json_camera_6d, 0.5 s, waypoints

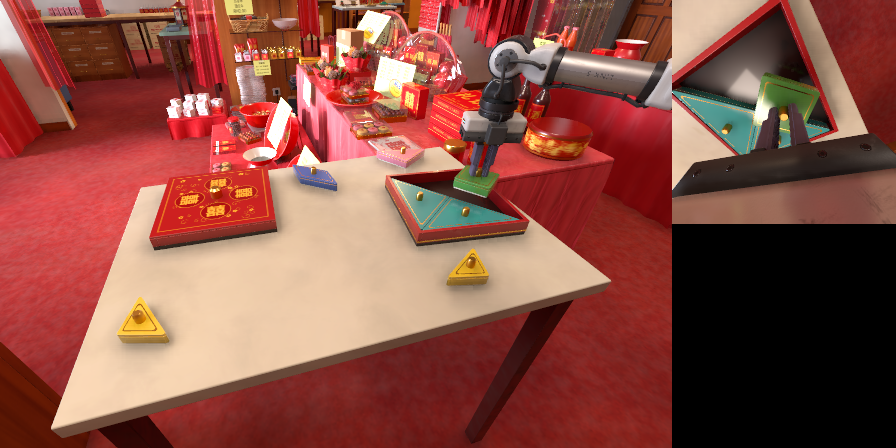R 314 -119 719, 1 80 60, 99 7 -10, 14. Base. Camera 441, -1 -79 -61
{"arm": {"position": [0.314, -0.119, 0.719], "rotation": [0.119, -0.599, 0.792, 0.993, 0.067, -0.099], "gripper": 0.014}, "base": [0.000, 0.000, 0.000]}

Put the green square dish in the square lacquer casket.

{"arm": {"position": [0.314, -0.110, 0.726], "rotation": [0.119, -0.602, 0.789, 0.993, 0.067, -0.099], "gripper": 0.000}, "base": [0.000, 0.000, 0.000]}
